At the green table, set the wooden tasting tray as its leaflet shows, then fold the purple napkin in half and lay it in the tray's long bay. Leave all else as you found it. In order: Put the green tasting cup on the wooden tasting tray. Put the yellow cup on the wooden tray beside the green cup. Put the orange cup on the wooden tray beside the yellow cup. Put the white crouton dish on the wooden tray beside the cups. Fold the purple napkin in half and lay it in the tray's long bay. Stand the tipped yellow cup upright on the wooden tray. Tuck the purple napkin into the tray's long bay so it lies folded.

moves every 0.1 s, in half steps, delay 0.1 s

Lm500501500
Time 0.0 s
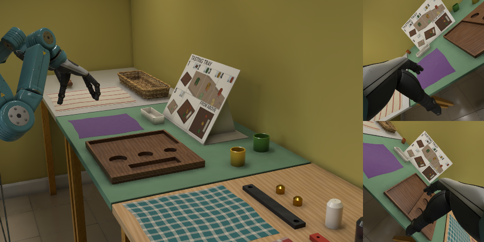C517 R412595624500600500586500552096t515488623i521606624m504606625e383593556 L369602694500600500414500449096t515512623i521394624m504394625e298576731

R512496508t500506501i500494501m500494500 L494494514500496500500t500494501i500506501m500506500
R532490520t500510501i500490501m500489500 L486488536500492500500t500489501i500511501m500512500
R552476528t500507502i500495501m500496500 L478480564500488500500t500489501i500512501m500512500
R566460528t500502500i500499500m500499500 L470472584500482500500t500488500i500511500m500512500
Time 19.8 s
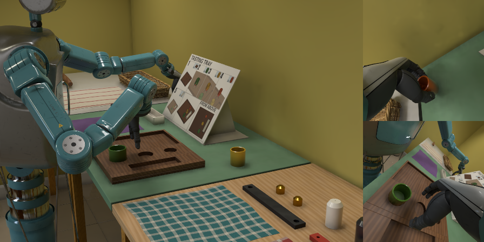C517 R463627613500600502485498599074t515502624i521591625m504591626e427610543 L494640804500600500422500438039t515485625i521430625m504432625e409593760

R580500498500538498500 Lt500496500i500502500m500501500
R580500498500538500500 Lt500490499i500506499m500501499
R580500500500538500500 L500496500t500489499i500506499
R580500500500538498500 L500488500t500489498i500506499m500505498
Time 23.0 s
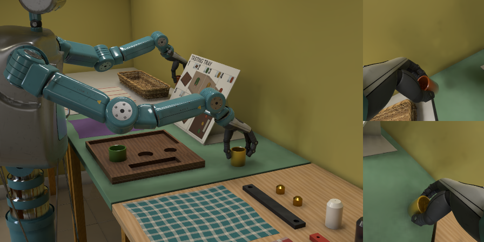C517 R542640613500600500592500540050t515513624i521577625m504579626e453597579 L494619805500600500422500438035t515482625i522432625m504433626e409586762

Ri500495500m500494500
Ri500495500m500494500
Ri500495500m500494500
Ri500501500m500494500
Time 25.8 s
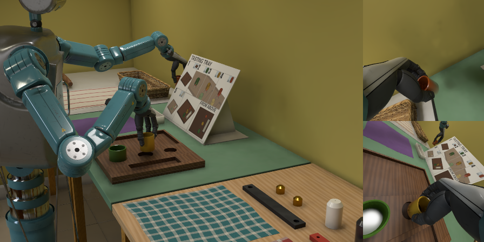C517 R465631624501600500536500593043t515513624i522570625m504571626e424616548 L494619805500600500422500438035t515482625i521432625m504433625e409586762

R500500500500498502500
hold
hold
R500502500
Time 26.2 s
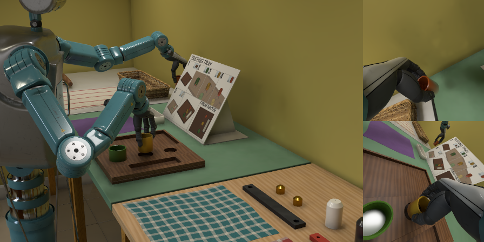C517 R465631624500600500536500593043t515513624i522570625m504571626e424616548 L494619805500600500422500438035t515482625i520432625m504433625e409586762

R500504500
R498508500
R498512500502502502500
R498512500
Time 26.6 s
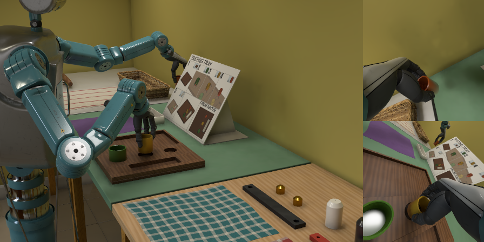C517 R465632624500600500536500593043t515513624i522570625m504571626e423617548 L494619805500600500422500438035t515482625i520432625m504433625e409586762

R500510500500500500500
R500510500
R500512500 Lt500480496i500511497m501507498
R500512500
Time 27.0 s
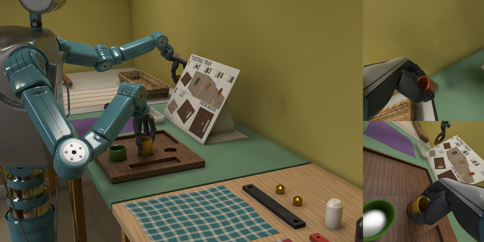C517 R465634624499600500536500593043t515513624i522570625m504571626e422617547 L494619805500600500422500438035t515482625i520432625m504433625e409586762

R500512500
R500510502
R500510500
R500510500
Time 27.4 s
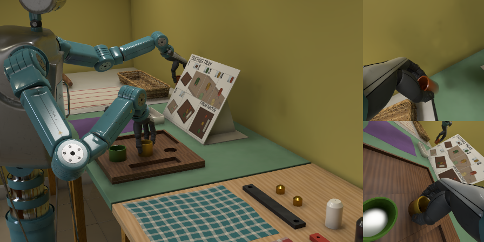C517 R465637624499600500536500593043t515513624i522570625m504571626e421618547 L494619805500600500422500438035t514482625i521432625m505433626e409586762

hold
hold
Rt502518497i498489498m501493498 L476500496500502500500
Rt501508499i499495499m500497499 L448500492500504500500e434518534
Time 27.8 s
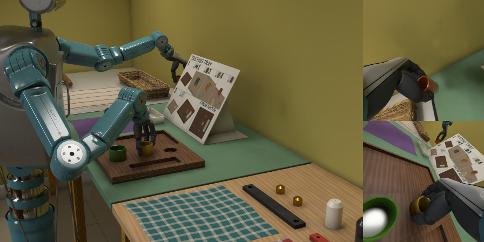C517 R465638624499600500536500593043t515513624i522570625m504571625e421618547 L494619805500600500422500438035t514482625i521432625m505433626e409586762

R498500500t499500500i501500500m500501500 L422500484500506500500
R500498500t500499500i501501500 L410500468500508500500
R500494500t500499500i500502500m500502500 L418498442500510500500
R500488500t500499500i500502500m500502500 L434498420500510502500
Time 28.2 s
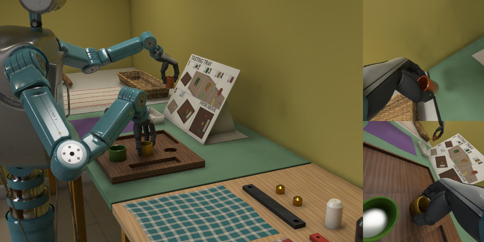C517 R465638624499600500536500593047t515511624i522572625m504573626e421618547 L477619799501600501419501442035t514482624i521432625m505433626e385590772

R500468500t500497500i500504500m500504500 L462500402498510502500
R500450498500502500500t500492500i500512500m500512500 L486500394498510502500
R502444496500512500500t500493500i499513500m500513500 L504500392498508500500
R502448492500524500500t500498500 L510500390498508500500
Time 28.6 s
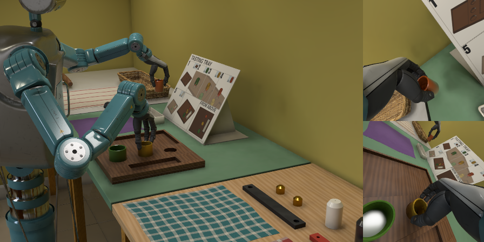C517 R465630624499600500537500593060t515506624i522581625m504581626e425615548 L470619779500600501415500448035t514482624i521432625m505433626e380591773

R502454484500532500500 L512498390498510500500
R504462476500534500500t500502500 L512498390500510500500t502480496m500508497
R504472468500536500500 L512500390500510502500
R504478464500536500500 L514500390500508500500
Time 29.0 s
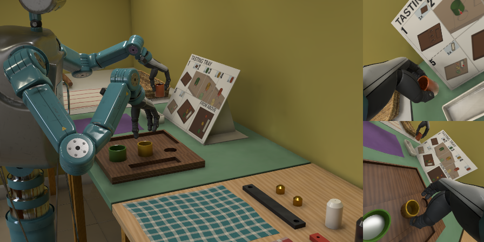C517 R465621620499600500558500582067t515506624i521587625m504587626e426613546 L473619755500600501412501453035t514482625i521432625m505433626e388597768

R506484460500536500500 L512500392498508500500
R506488458500536500500 L512500392498510500500
R506492458500536500500 L512498392500510500500
R506494458500536500500 L512500392500510500500e560516452
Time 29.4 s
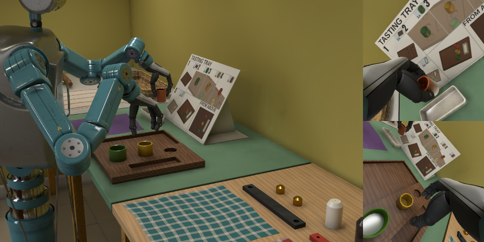C517 R466618612500600501575500566066t515506624i521587625m504588626e424612543 L475619735500600500409500458035t515482625i521432625m504433626e397602761

R506498458500536500500 L512500390500510502500e560512448
R506498456500536500500 L512500392498510502500
R506500456500536500500e486490478 L512500392498508500500
R504500456498536500500e490478468 L512500392500508500500
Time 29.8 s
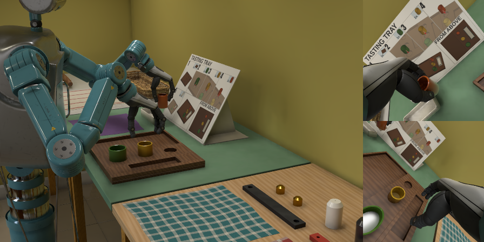C517 R467617603500600501590500543066t515506624i521587625m504588626e420612539 L478619712500600500406500465035t515482625i521432625m504433626e410605750

R506500456498536500500e490468464 L514498392500510500500t502482496i500510497m500507497
R508500456500536500500e490466466 L512498392500510500500t502480496i500511497m500508497
R508502458500536502500e492476474 L510500390500510500500
R508500458500536502500e494478478 L512500390500510500500
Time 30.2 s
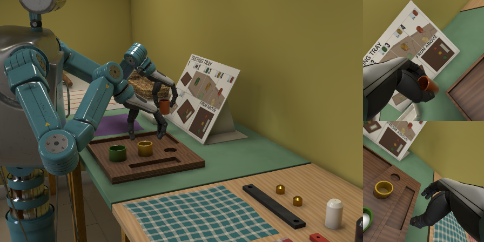C517 R469617593500600501599500514066t515506624i521587625m504588626e417605531 L480619686500600501404500472035t515482625i521432625m504433625e423606730

R506500460500534500500e494472476 L514500392498508498500e542474436
R504500464500530498500e494468474 L512500392498508498500e546454448
R502500472500524500500e496472480 L510500392500510500500e548442450
R502498480500516500500e498478486 L512500392500510500500e544436442
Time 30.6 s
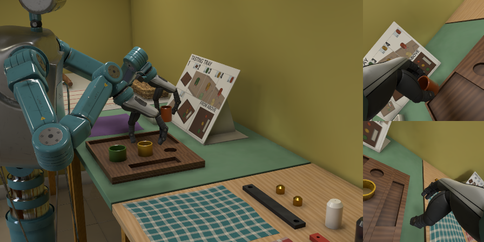C517 R470617585500600501600500490066t515506624i521587625m504588626e416599526 L483619663500600501402500478035t515482625i521432625m504433625e433598717

R500500490500508500500 L512504394498510500500e536440436
L510512396498508500500e526450432
L510530410498506500500e516464436
R500500500 L508544428e508474446
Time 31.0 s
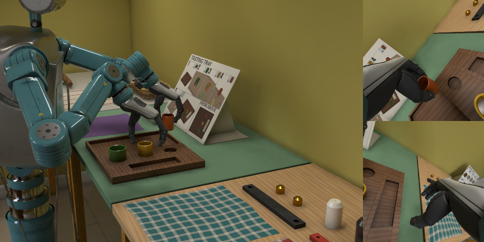C517 R470617583500600501599500485066t515506624i521587625m504588626e416598525 L485621643500600501401500484035t515482625i521432625m504433625e438589706

L506548456e504484468
L502542480e502492486
L500526496e502498498
hold
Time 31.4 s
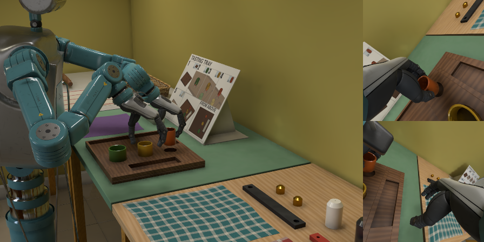C517 R470617583500600501599500485066t515506624i521587625m504588626e416598525 L486630632500600501401500485035t516482625i521432625m504433625e439585698

L500500500t500486497i499508498m501505498
hold
hold
L502504500
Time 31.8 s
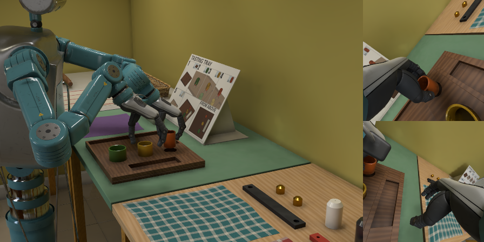C517 R470617583500600501599500485066t515506624i521587625m504588626e416598525 L486631632500600500401500485035t515482624i521432625m505433625e439585699

L502508498498500500500
L502510498
L502510498
L500512500
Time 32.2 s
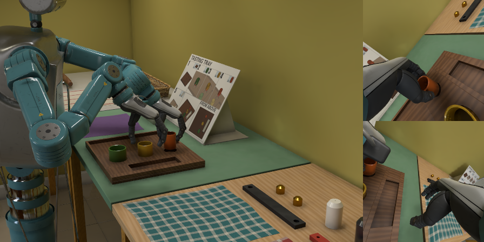C517 R470617583500600501599500485066t515506624i521587625m504588626e416598525 L487633632500600499401500485035t515482624i521432625m505433625e439586698

L500512500
L500512500
L500512500
L500512500
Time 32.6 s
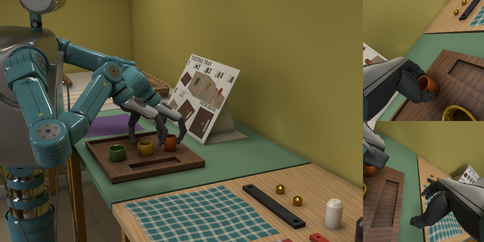C517 R470617583500600501599500485066t515506624i521587625m504588626e416598525 L487635632500600499401500485035t515482624i521432625m505433625e439587698

L500510500
L500510500
L500508500
hold
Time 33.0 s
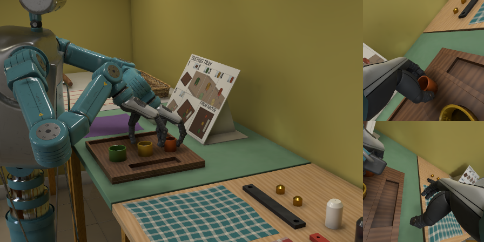C517 R470617583500600501599500485066t515506624i521587625m504588626e416598525 L487638632500600500401500485035t515482624i521432625m505433625e438588698

hold
L500500500t501490499i500505499m500504499
Lt500498500i500501500m500501500
L500498500t500501500i500499500m500499500
L500496500t500501500i500498500m500498500
L500494500t500501500i500498500m500498500
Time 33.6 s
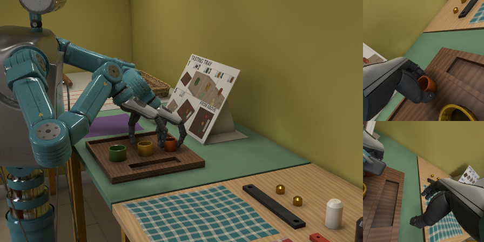C517 R470617583500600501599500485066t515506624i521587625m504588626e416598525 L487638632500600499401500485038t515484624i521431625m505432625e438588698

L500486502t500502500i500498500m500497500
L498470510t500506500i500492500m500491500
L494456524t500510500i500486500m500485500e512466530
L488456556500496500500t500514500i500483500m500481500e512458562
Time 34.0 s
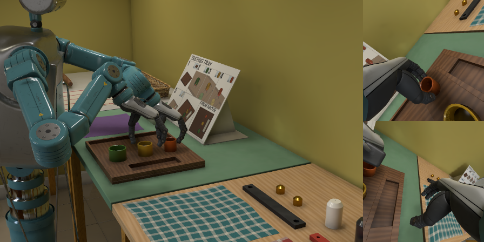C517 R470617583500600501599500485066t515506624i521587625m504588626e416598525 L486633633500600499401500485049t515488624i521425625m505425626e439587699

L482466586500494500500i500486500m500485500e504470586
L480480604500492500500t500505500e492488600
R500500500 L480492610500492500500e482498602
L478498610500492502500t500499500e474502600
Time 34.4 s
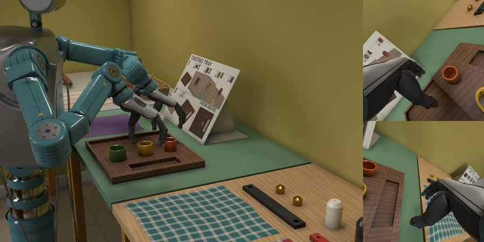C517 R470617583500600501599500485066t515506624i521587625m504588626e416598525 L483627651501600499402501481077t515500625i521408625m505408626e440581716

L478500610500490502500e468500596
L478500610502490502500e462498594
L478502610502492500500e454496592
L478502608502492500500e446494590
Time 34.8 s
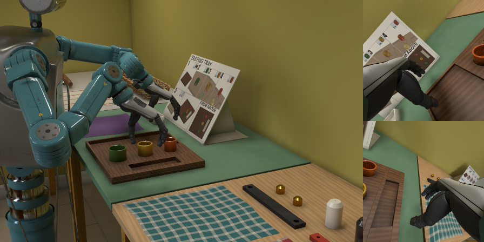C517 R470617583500600501599500485066t515506624i521587625m504588626e416598525 L478627678501600499403500474077t515499624i521408625m505407626e430581742

L478500608500492502500e440490586
L478500608500492502500e432498580
L478500610502490500500
L478500610502490500500
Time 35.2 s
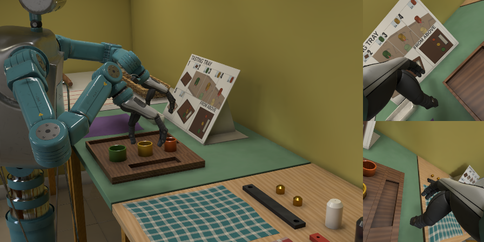C517 R470617583500600501599500485066t515506624i521587625m504588626e416598525 L473627698500600499405500469077t515499624i521408625m505407626e420580755

L476500608500492502500
L478500608500492500500
L478500608500492500500
L480500602500492500500
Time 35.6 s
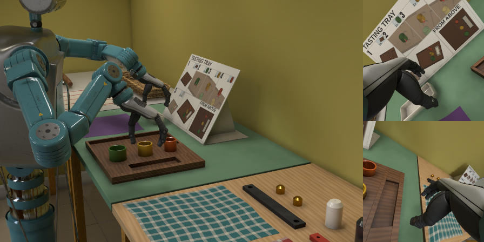C517 R470617583500600501599500485066t515506624i521587625m504588626e416598525 L468627724500600499407500462077t515499624i521408625m505407626e397576772

L482500592500492500500e430474530
L486502572502494500500
L490500550502496500500
L494500526
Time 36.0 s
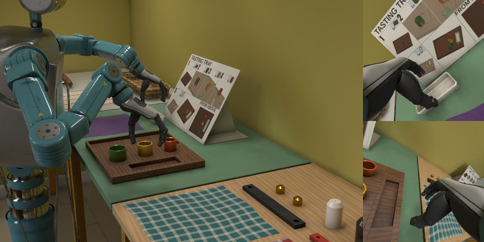C517 R470617583500600501599500485066t515506624i521587625m504588626e416598525 L465627740501600500409500458077t515499624i521408625m505407626e385572777

L498500510
hold
hold
R506500478500504500500t500503500i500497500m500497500 L502518500t500498500i500503500m500502500
R514498452500510500500t500505500i500494500m500495500 L502538500500500502500t500496500i500505500m500505500
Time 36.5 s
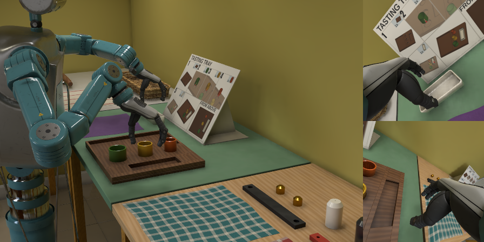C517 R470617582500600501599500485066t515506624i521587625m504587626e415597524 L465627741501600500409501458076t515499624i521408625m505408626e385572777

R520498426500516500500t500505500m500495500 L502554500t500496500i500505500
R520498412500520500500t500505500i500496500m500495500 L500558500t500496500i500505500m500505500
R506498408500520500500m500499499e438452462 L500548500t500496500i500505500m500505500
R492498410500520500500t500499500m500499500e432484476 L500534500t500496500i500505500m500505500
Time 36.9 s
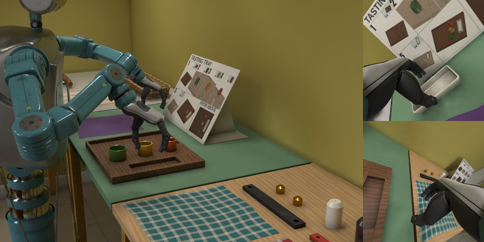C517 R474617566500600501596500473054t515512624i521581625m504581626e404587516 L465638741499600500409499458066t515494624i521415625m505413626e386576776

R474500418498518500500t500501500i500498500m500499500e430528496 L500518500t500496500i500505500m500505500
R458500428498518498500t500507500i500495500m500496500e424556510 Lt500496500i500505500m499505500
R452500444498516500500t500501500i500501500m500499500 L500500500t500496500i500505500m499506500
R458500462498512500500i500502500 Lt500501500i500505500m500506500
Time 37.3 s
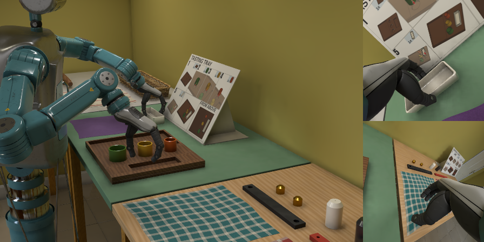C517 R469617552501600502593500462050t515514624i521578625m504580625e392593516 L465642741499600500409499458057t515491624i521420625m504419626e386577776

R474500480498508500500 Li500505500m500506500
Rt500499500 Li500505500m500506500
Li500505500m500506500
R500500500 Lt500497500i500501500m500501499
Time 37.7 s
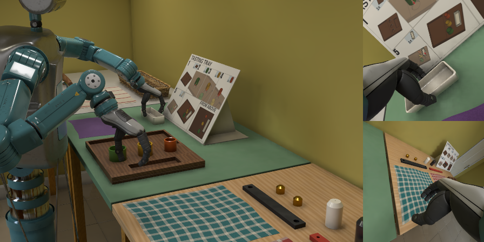C517 R463617546501600501590500456052t515513624i521580625m504580625e385598518 L465642741500600500409500458051t515492624i521426625m504426626e386577776

Lt501489500i500504499m500502499
Lt501481498i500508498m500504498
L500496500t501480498i500511498m500506498
L500492500t501479497i499513497m500508498
L500474500m500509498
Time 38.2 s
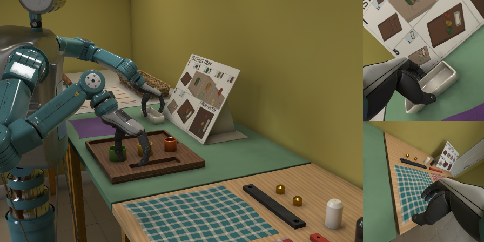C517 R463617546501600501590500456052t515513624i521580625m504580625e386598518 L465642741499600500409499458047t515489624i521427625m504427625e386577776

L500452498
L502432486500506500500
L504418466500518500500
L504430438500528500500e522480496
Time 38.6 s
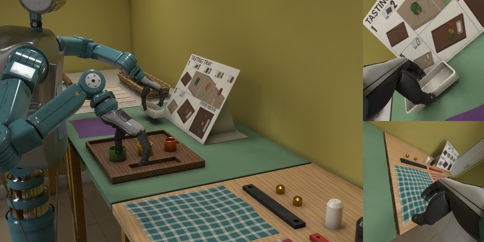C517 R463617546501600501590500456052t515513624i521580625m504580625e386598518 L465632740500600500409500460047t515489624i521428625m503427626e386574776

L506454412500532500500e540492490
L508478396500534500500e556502482
L508490392500536500500
L506496392498536500500
